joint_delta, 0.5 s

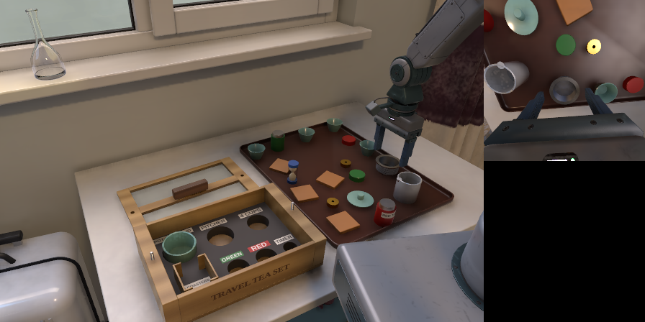R joints 25 47 22 106 -29 33 -94, 553 -70 60, 0 0 -100, 94 33 0, 80. Torso joints 532. Base. Camera -236 413 594, 83 -10 -55, -12 -99 -1

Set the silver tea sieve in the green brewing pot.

R494517490497492485506500 B500500500
